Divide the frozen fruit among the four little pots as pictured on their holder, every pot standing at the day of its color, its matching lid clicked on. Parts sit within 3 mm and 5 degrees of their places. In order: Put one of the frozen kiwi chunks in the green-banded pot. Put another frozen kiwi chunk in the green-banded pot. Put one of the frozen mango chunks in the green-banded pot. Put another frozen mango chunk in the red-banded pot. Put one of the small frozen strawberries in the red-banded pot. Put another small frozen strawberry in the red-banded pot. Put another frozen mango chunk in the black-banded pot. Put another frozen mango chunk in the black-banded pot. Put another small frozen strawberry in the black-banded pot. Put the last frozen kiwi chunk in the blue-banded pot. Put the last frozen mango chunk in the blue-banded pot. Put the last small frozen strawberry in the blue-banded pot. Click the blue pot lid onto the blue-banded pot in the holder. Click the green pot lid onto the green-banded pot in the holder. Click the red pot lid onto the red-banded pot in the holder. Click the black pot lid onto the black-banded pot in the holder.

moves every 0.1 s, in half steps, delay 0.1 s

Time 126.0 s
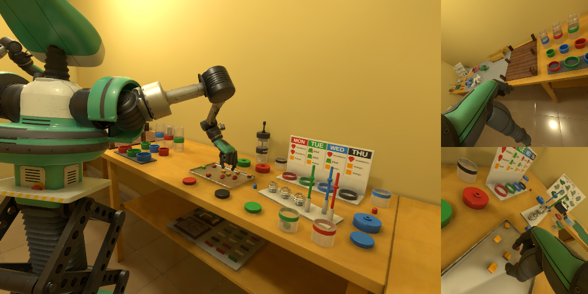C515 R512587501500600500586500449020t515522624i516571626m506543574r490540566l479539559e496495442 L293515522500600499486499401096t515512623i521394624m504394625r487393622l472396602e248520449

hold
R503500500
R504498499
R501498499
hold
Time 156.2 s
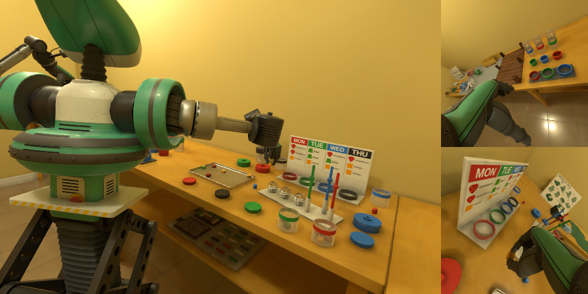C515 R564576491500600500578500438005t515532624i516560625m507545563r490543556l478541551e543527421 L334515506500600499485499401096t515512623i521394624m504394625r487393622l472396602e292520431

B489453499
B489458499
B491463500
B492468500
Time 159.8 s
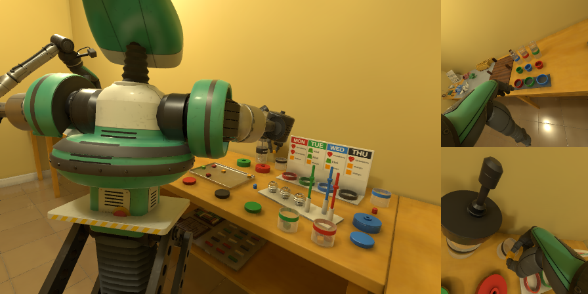C515 R576574539500600499593501537005t516532624i516560625m507545563r490543556l478541551e547527445 L362515495500600499485499401096t515512623i521394624m504394625r487393622l472396602e318520421

R540518489503482497500
R523514486503490497500
hold
hold
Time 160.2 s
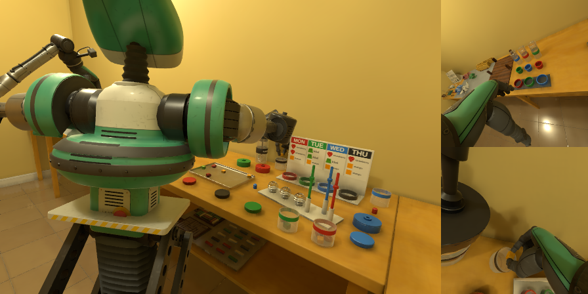C515 R583577539501600500588499547005t516532624i516560625m507545563r490543556l478541551e551528441 L363515495500600499485499401096t515512623i521394624m504394625r487393622l472396602e318520421

hold
hold
hold
R500510500
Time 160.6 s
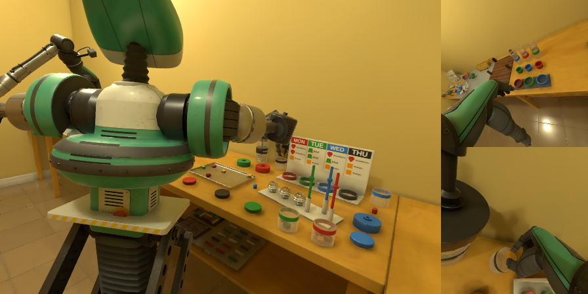C515 R583577539501600500588499547005t516532624i516560625m507545563r490543556l478541551e551528441 L363515495500600499485499401096t515512623i521394624m504394625r487393622l472396602e318520421

R499520501t501507498i501492497
R497524503500500503500t500502499i500497499
R499522501t500499500i500501500
R500514500t500499500i500502500
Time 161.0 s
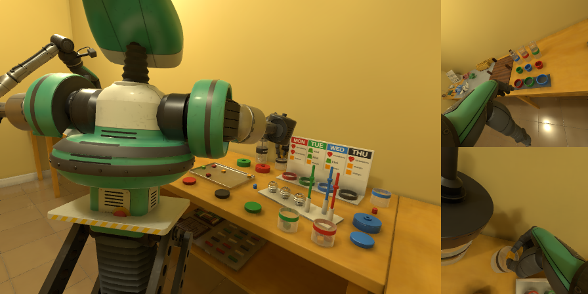C515 R583581539500600500588500547006t516531624i516560625m507545563r490543556l478541551e550529442 L363515495500600499485499401096t515512623i521394624m504394625r487393622l472396602e318520421

R500504500t500499500i500502500
Rt500498500i500502500
R499496499t500498500i500502500
R490480496t500493500i500508500m500500503r500498504l500500502
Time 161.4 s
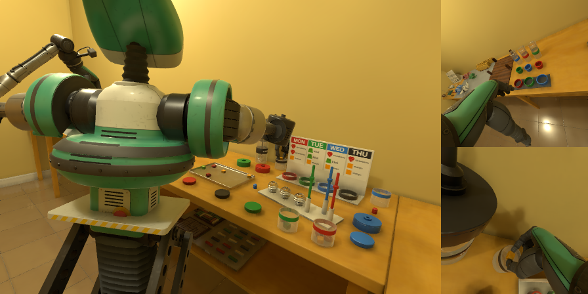C515 R583582539500600500588500547010t516529624i516563625m507545563r490543556l478541551e550530442 L363515495500600499485499401096t515512623i521394624m504394625r487393622l472396602e318520421

R476464490500498500500t499494500i499508500m500498507l500499503
R445472479500494500500m500498508r500498507l501498506
R415488469500492500500m500499507r500500504
R401498463500492500500m500501505r500500504l500500503
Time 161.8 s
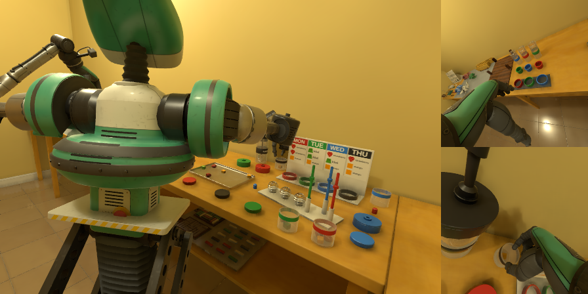C515 R574577536500600500587500549019t515523624i515571625m507543570r490541561l479540555e555529436 L363515495500600499485499401096t515512623i521394624m504394625r487393622l472396602e318520421

R400500462499492501500r500500502l500500502
R401502463499492501500r500500502l500500502
R401502463499492501500r500500502l501499502
R398500463499492501500
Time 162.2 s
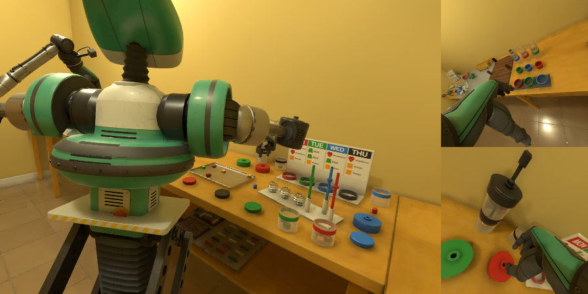C515 R553577528500600501584499554020t515523624i515571625m507544574r490541564l478539558e558531431 L363515495500600499485499401096t515512623i521394624m504394625r487393622l472396602e318520421

R398500463499492501500r500499501
R398500463497492500500r500499501
R398500463497492500500
R398500463499492501500
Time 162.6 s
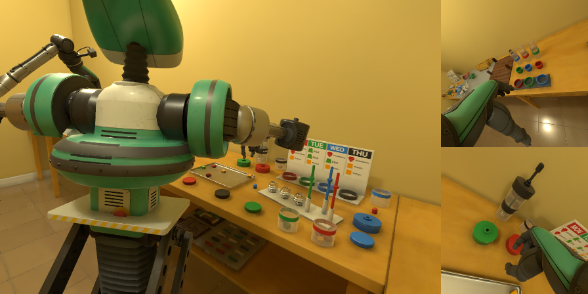C515 R531577520500600500581499559020t515523624i515571625m507544574r490540566l479539559e557532433 L363515495500600499485499401096t515512623i521394624m504394625r487393622l472396602e318520421

R402502465499492501500
R411514467499492501500
R425528473499492501500
R452540483
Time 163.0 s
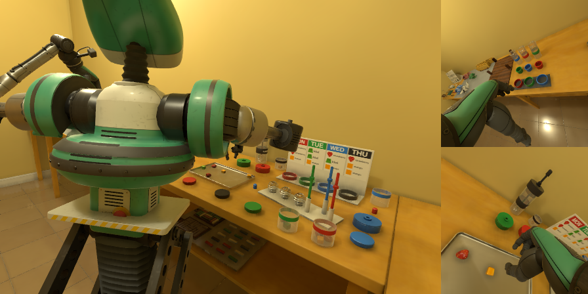C515 R511579513500600500577500564020t515523624i515571625m507544574r490540566l479539559e553535437 L363515495500600499485499401096t515512623i521394624m504394625r487393622l472396602e318520421

R477544491
R494528497500500500500
hold
hold
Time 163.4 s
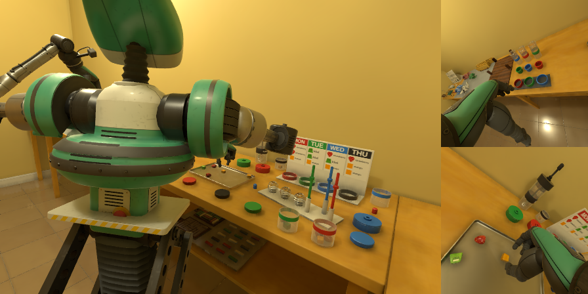C515 R506586511500600500576500565020t515523624i515571625m507544574r490540566l479539559e552538437 L363515495500600499485499401096t515512623i521394624m504394625r487393622l472396602e318520421

hold
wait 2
R499498501
hold
hold
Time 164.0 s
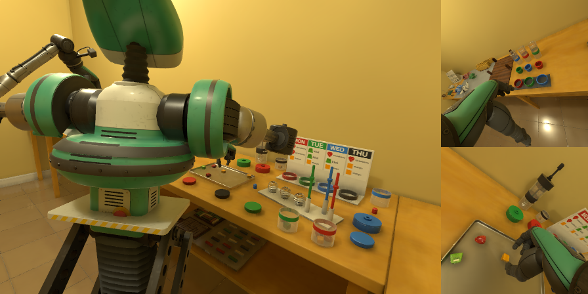C515 R506586511500600500576500565020t515523624i515571625m507544574r490540566l479539559e551538437 L363515495500600499485499401096t515512623i521394624m504394625r487393622l472396602e318520421

R500500500
hold
R500502500
R500516500
R503530500t500501500i500497500e496518496
R503534500t500504500i500495500
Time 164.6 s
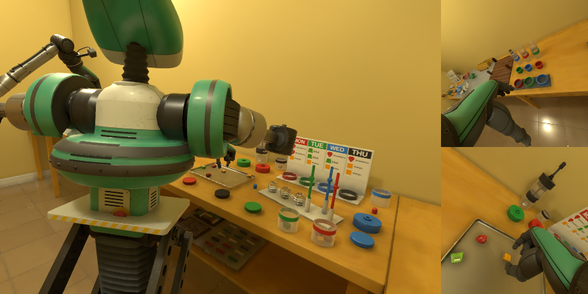C515 R506589511500600500576500565020t515523624i515571625m507544574r490540566l479539559e551539437 L363515495500600499485499401096t515512623i521394624m504394625r487393622l472396602e318520421

R503532500501502499500
R500520500i500495500
Rt500503500i500495500
Ri500495500
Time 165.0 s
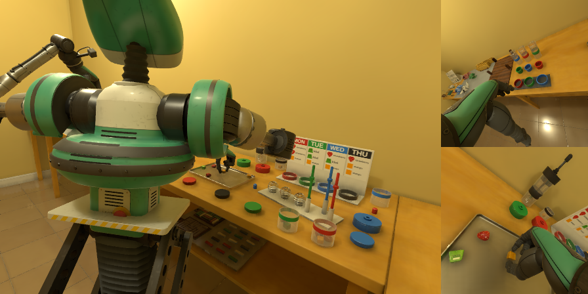C515 R506594511500600500577499564013t515526624i515566625m507544574r490540566l479539559e550541437 L363515495500600499485499401096t515512623i521394624m504394625r487393622l472396602e318520421

Rt499503500i500495500
Rt499503500i500495500
R501494501t500503500i501495500
R501474501t500503500i501494500
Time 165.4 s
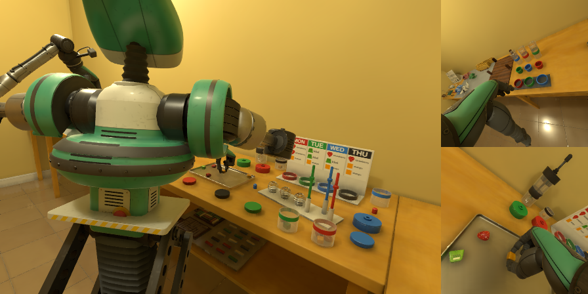C515 R506594511501600500577499564007t515529624i516560626m507544574r490540566l479539559e550541437 L363515495500600499485499401096t515512623i521394624m504394625r487393622l472396602e318520421

R503452500t500501500i500497499
R511438503t501506498i501494497m500500499r500500498l500500499
R527436510t501511497i501490496m500500497r500500497l500500497
R548448517t501512497l501500497
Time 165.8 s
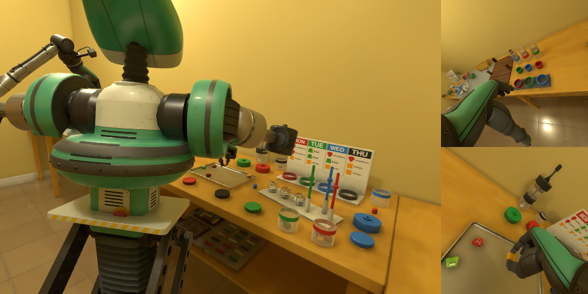C515 R509582512501600501577499564006t515530624i516558625m507544573r490540565l479539558e552536437 L362515495500600499485499401096t515512623i521394624m504394625r487393622l472396602e318520421

R568466523499502501500i502490497m500500497r500500497
R583482530500504500500m500500497r500500497l501501497
R590494531m500500497
R595498533500502500500m500500497r500500497
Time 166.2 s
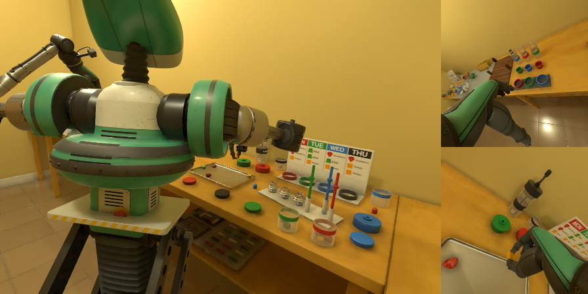C515 R526577518500600500578500563005t515531624i516558625m507544569r490540561l479540555e557533432 L363515495500600499485499401096t515512623i521394624m504394625r487393622l472396602e318520421

R595500533500502500500m500500497r500500497l500500498
R593500534500504500500
R592498533m500500497r500501497l500500498
R593498531501502499500
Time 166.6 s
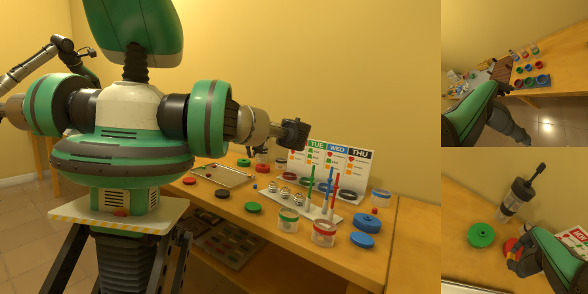C515 R544577525500600499579501561005t515531624i517558625m507544566r490540559l479540553e559531430 L363515495500600499485499401096t515512623i521394624m504394625r487393622l472396602e318520421

R593500531501502499500m500500497l500501499
R593500534501504499500
R592500533t501510497m500501498r499501499
R590500531501502499500
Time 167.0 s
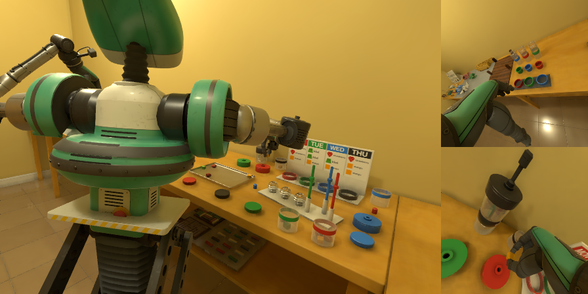C515 R564577532500600499580500560005t515531624i517558625m507544563r491541557l479541552e558530431 L363515495500600499485499401096t515512623i521394624m504394625r487393622l472396602e318520421

R585500531501502499500r499502499l500501499
R568500526
R547498518501502499500
R524500510501502499500
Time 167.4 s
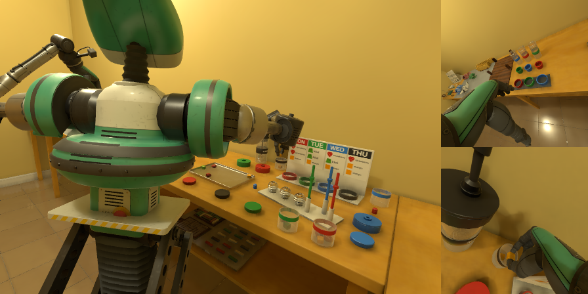C515 R581577538500600499581500559005t515531624i517558625m507545562r490543556l478542551e555528437 L363515495500600499485499401096t515512623i521394624m504394625r487393622l472396602e318520421

hold
hold
hold
R500510500
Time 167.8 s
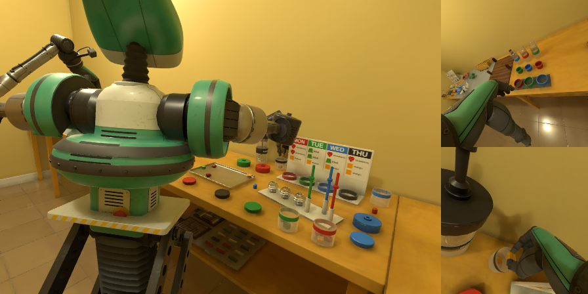C515 R583577539501600500581500558005t515531624i517558625m507545562r490543556l478542551e553528438 L363515495500600499485499401096t515512623i521394624m504394625r487393622l472396602e318520421

R500520500t501507498i501492497
R500522500t500502499i500497499
R500520500t500499500i500501500
R500512500t500499500i500502500
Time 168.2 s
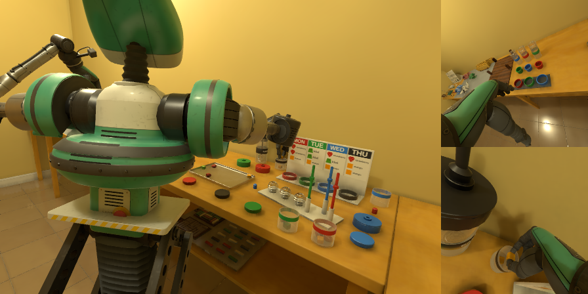C515 R583582539501600500581500558007t515530624i516558625m507545562r490543556l478542551e553530439 L363515495500600499485499401096t515512623i521394624m504394625r487393622l472396602e318520421

Rt500499500i500502500
Rt500498500i500502500
R497496500t500498500i500502500
R489480497t500492500i499510500m500500502r500499502l500499501
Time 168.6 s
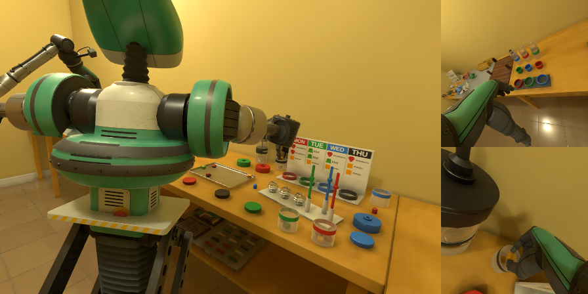C515 R583582539501600500581500558010t515528624i516561625m507545562r490543556l478542551e553530439 L363515495500600499485499401096t515512623i521394624m504394625r487393622l472396602e318520421

R475466497501498501500t500493500i499510500m500499507r500498506l500498505
R445474493501494501500t500496500m499499508r500499505l500499504
R414490487500490500500m499498508r500499503l501498504
R401500486499488499500m500500505r500500502l501499504
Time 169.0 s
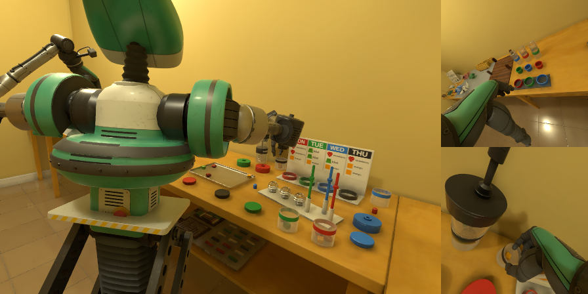C515 R572577537501600501579499562020t515522624i515571625m506544570r490541561l478540555e556529435 L363515495500600499485499401096t515512623i521394624m504394625r487393622l472396602e318520421

R397500487500488500500m500500503r500500502l501499504
R397500487499488501500m500500502r500500502l500501503
R397502487499488501500r500500502l500500502
R397502487499490501500m500500501r500500502
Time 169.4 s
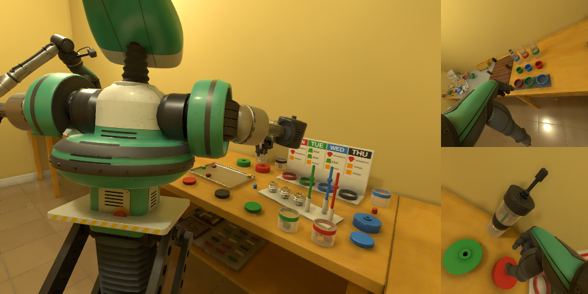C515 R549577534501600501573499568020t515523624i515571625m506543574r490541563l478539559e556530434 L363515495500600499485499401096t515512623i521394624m504394625r487393622l472396602e318520421

R397500487499490501500r500500502
R397498487500488500500
R397500487500488500500r500499501
R398500486499488501500
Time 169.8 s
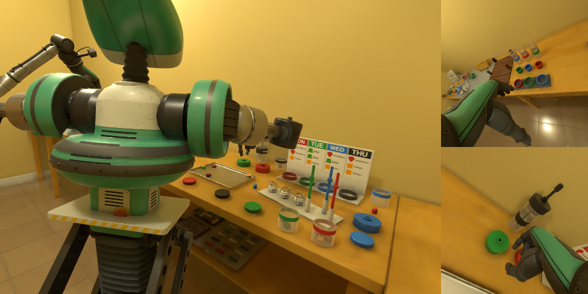C515 R527577532501600501567499574020t515523624i515571625m506543574r490541565l478539560e553532437 L363515495500600499485499401096t515512623i521394624m504394625r487393622l472396602e318520421

R400500487499488501500
R400498487500490500500
R401502489500490500500e465514530
R412516489499490501500e466520525
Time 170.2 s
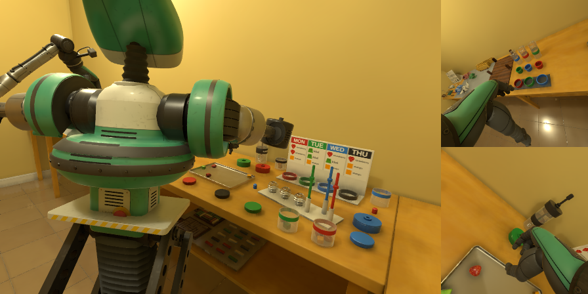C515 R505577529501600501561499579020t515523624i515571625m506543574r490540566l478539560e547534443 L363515495500600499485499401096t515512623i521394624m504394625r487393622l472396602e318520421

R428530490499492501500
R456540493500494500500
R480542497
R496528499
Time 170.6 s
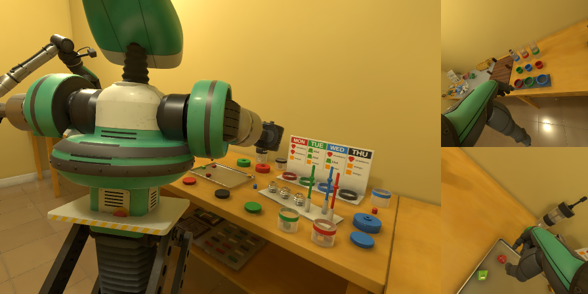C515 R494585527501600501557499582020t515523624i515571625m506543574r490540566l478539560e542538446 L363515495500600499485499401096t515512623i521394624m504394625r487393622l472396602e318520421

hold
hold
R500498500
R500502500
R501514501
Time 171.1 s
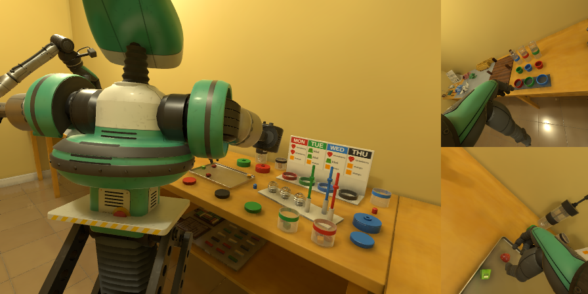C515 R494587527501600501557499582020t515523624i515571625m506543574r490540566l478539560e542538446 L363515495500600499485499401096t515512623i521394624m504394625r487393622l472396602e318520421

R501528501t500502500i499497500
R500532500t500504500i499495500
R500528500i500495500
R500518500499500501500t500503501i500494500
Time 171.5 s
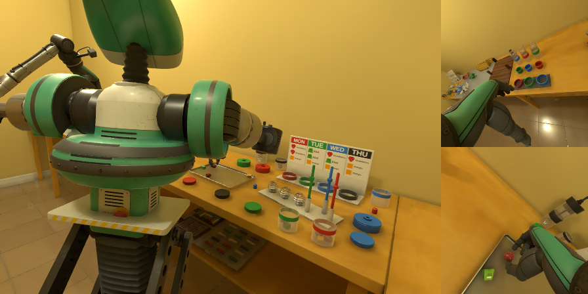C515 R494592527501600501557499582016t515525624i515568626m506543574r490540566l478539560e541540446 L363515495500600499485499401096t515512623i521394624m504394625r487393622l472396602e318521421

Rt500503501i501494500
Rt500504500i500494500
Rt500506500i501494500
Rt500501500i500498500
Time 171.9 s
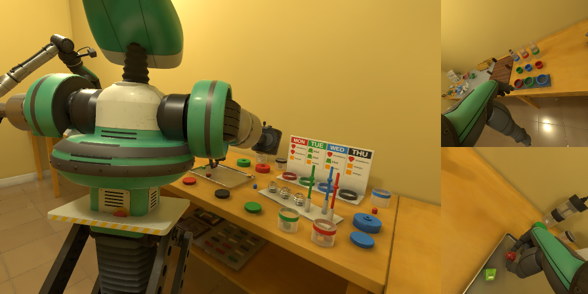C515 R494594528500600500557500582009t515528625i515562626m506543574r490540566l478539560e541541446 L363515495500600499485499401096t515512623i521394624m504394625r487393622l472396602e318521421

R500500500t500505499i501494498
Rt501509497i502490496m500500497r500500498l501501498
Rt501513496i502488496r500500497
R500494500m500500497l501501497
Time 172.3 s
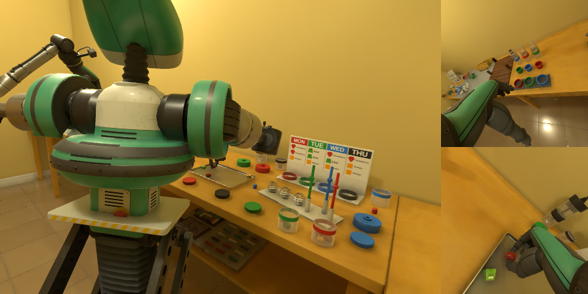C515 R494594528500600500557500582008t515529624i516560625m506544572r490540564l479539558e541541446 L363515495500600499485499401096t515512623i521394624m504394625r487393622l472396602e318521421

R500472500t501513497m500500497r500500497
R504448501m500500497r500500497l501500498
R518434501m500500497l500500498
R534432503m500500497r500500497l500500498
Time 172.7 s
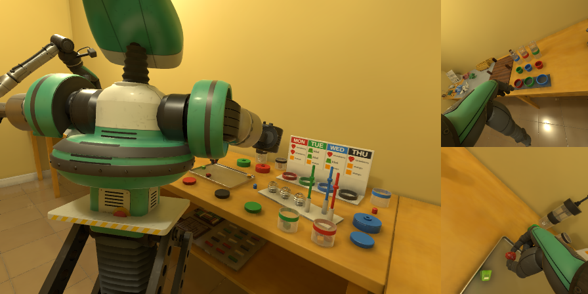C515 R496585528500600500557500582007t515530624i516561625m506544569r490540561l479540555e543537446 L362515495500600499485499401096t515512623i521394624m504394625r487393622l472396602e318521421

R559448506500506500500
R582468511500512500500m500500497r500501497l500501498
R598486513500512500500
R603496513500512500500t502511497m500500497r500501498l500501498
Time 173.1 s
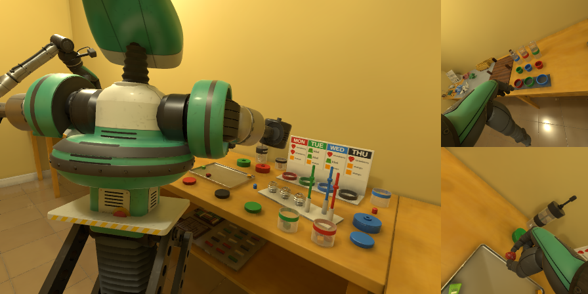C515 R512577530500600500563500578007t515530624i516561625m507544565r490541558l478541553e549533441 L363515495500600499485499401096t515512623i521394624m504394625r487393622l472396602e318521421

R606500513500512500500
R606498513500512500500
R606498513500512500500m500501499r500501499l500501499
R606500513501512499500
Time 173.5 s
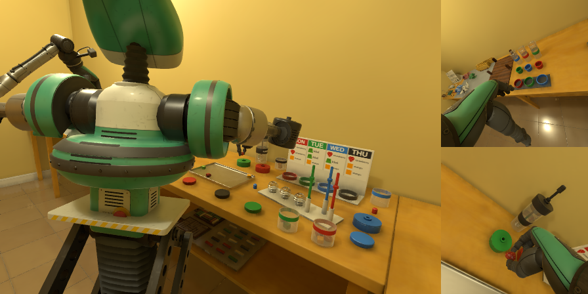C515 R535577533500600499569501572007t515530624i516561625m507544563r490541557l478541552e555531436 L363515495500600499485499401096t515512623i521394624m504394625r487393622l472396602e318521421

R607500511501512499500
R605500511500512500500r499502499
R606500513500512500500
R605500514501512499500
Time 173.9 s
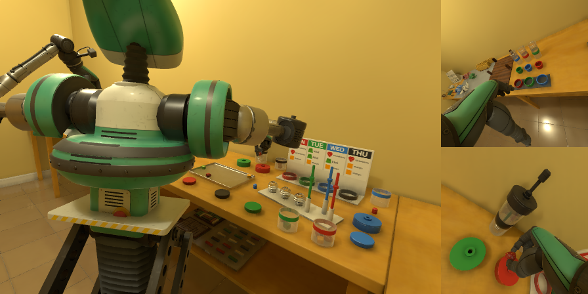C515 R559577536499600499575501566007t515530624i516561625m507545563r490543556l478542551e556530434 L363515495500600499485499401096t515512623i521394624m504394625r487393622l472396602e318521421

R603498513501512499500
R598498510501510499500
R579500509501508499500
R555502507501506499500
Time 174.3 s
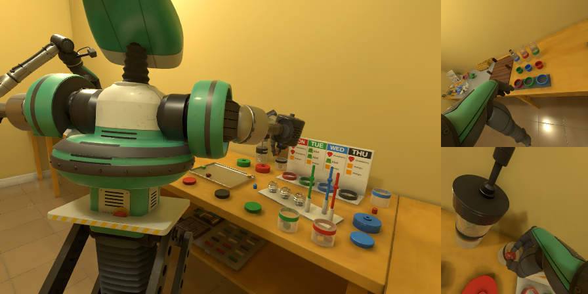C515 R579577538499600500580501560007t515530624i516561625m507545563r489543556l478542551e555528437 L363515495500600499485499401096t515512623i521394624m504394625r487393622l472396602e318521421

R527500504501504499500
hold
R500498500
hold
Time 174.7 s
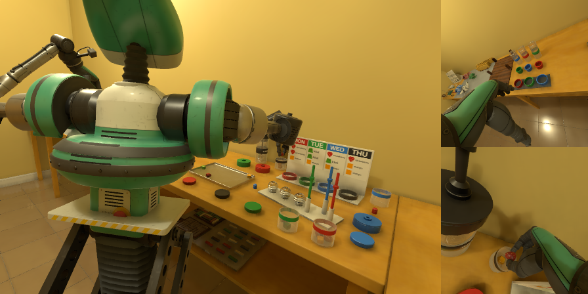C515 R583577538500600500581500558007t515530624i516561625m507545563r489543556l478542551e554528438 L363515495500600499485499401096t515512623i521394624m504394625r487393622l472396602e318521421

R500502500
R500510500499500499500
R501520501t501509498i501492498
R501522501t500503499i500497499
R500520500t500499500i500501500
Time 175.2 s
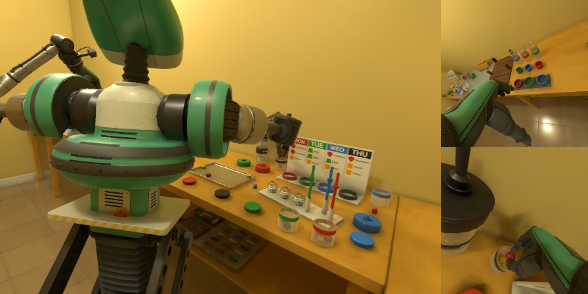C515 R583580539501600500581500558008t515530625i516561626m507545563r489543556l478542551e553529439 L363515495500600499485499401096t515512623i521394624m504394625r487393622l472396602e318521421

R500512500t500498500i500501500
Rt500498500i500502500
Rt500498500i500502500
R499496499
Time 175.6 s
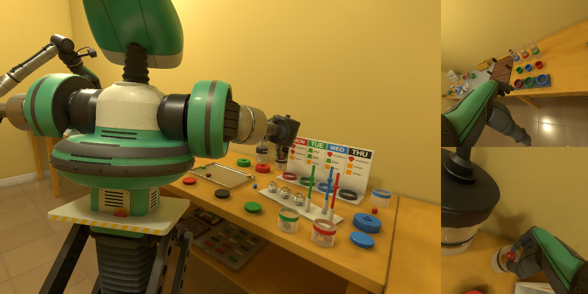C515 R583582539501600500581500558011t515528625i516563626m507545563r489543556l478542551e553530439 L363515495500600499485499401096t515512623i521394624m504394625r487393622l472396602e318521421

R490480499500498500500t500494500i500507500m500500502r500499502l500499501
R476466496500496500500t500495500i499507500m500499507r500498506l501498505
R442474490500490500500m500498508r500499504l500499503
R411490484500484500500m500499507r501497504l501498505
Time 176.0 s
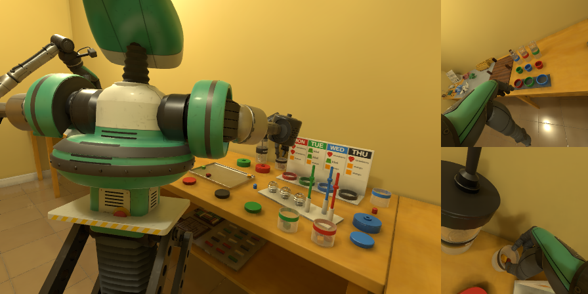C515 R581579538501600500580500559018t515523625i516569626m507544565r490542558l478541553e554529437 L363515495500600499485499401096t515512623i521394624m504394625r487393622l472396602e318521421

R397498482500482500500m500500502r501498504l501499504
R394500482499482501500m500500502
R395500483499482501500m500500502r500500502
R395500483499480501500r500500502l500500501
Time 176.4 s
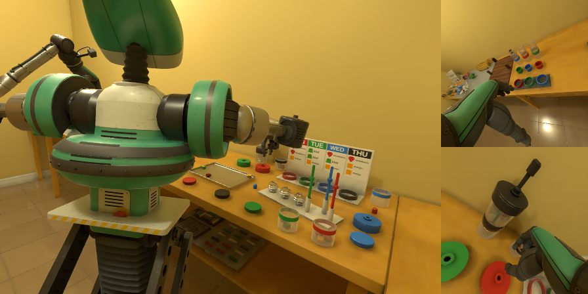C515 R557577534501600500571499570020t515522625i515571626m507543572r491540564l479539558e558530432 L363515495500600499485499401096t515512623i521394624m504394625r487393622l472396602e318520421

R394500482499480501500m499501502l500500501e496512501
R394500482499482501500
R395500483499482501500r499501501
R395502483499480501500
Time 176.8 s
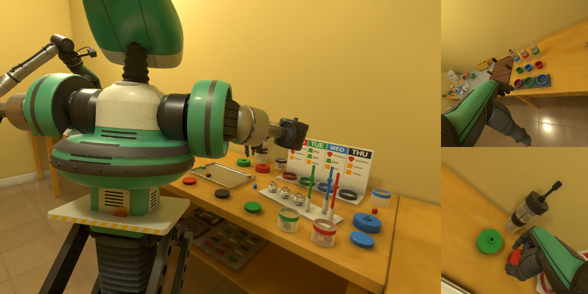C515 R534577530501600500561499579021t515522625i515571626m506544574r491540565l479539559e557532433 L363515495500600499485499401096t515512623i521394624m504394625r487393622l472396602e318520421

R395500483500480500500
R394500482500482500500
R395500483499482501500
R395500483499482501500
